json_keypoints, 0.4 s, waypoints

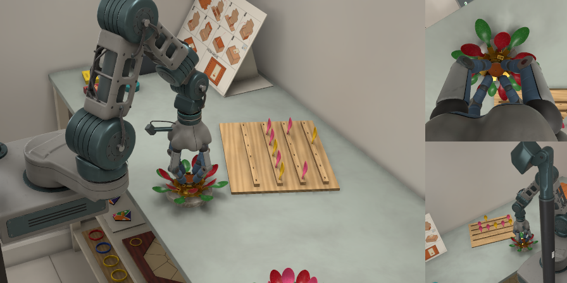R 388 -54 69, 0 0 -100, 93 36 0, 31, tips 0 -27 158, 26 0 158, 0 24 157, -23 0 157. Base. Camera -285 -1374 1085, 42 74 -53, 88 -48 1
{"arm": {"points": [388.2, -54.5, 188.7, 364.1, -63.4, 68.7, 411.9, -45.1, 68.7], "thumb": [0.0, -26.6, 158.1], "index": [26.4, 0.0, 158.3], "middle": [0.0, 23.6, 157.3], "ring": [-23.5, 0.0, 157.3]}, "base": [0.0, 0.0, 0.000]}

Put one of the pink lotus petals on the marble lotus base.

{"arm": {"points": [396.8, -55.3, 240.8, 374.2, -63.8, 120.8, 419.5, -46.5, 120.8], "thumb": [0.0, -23.4, 157.0], "index": [23.6, 0.0, 157.4], "middle": [0.0, 23.7, 157.3], "ring": [-23.7, 0.0, 157.3]}}
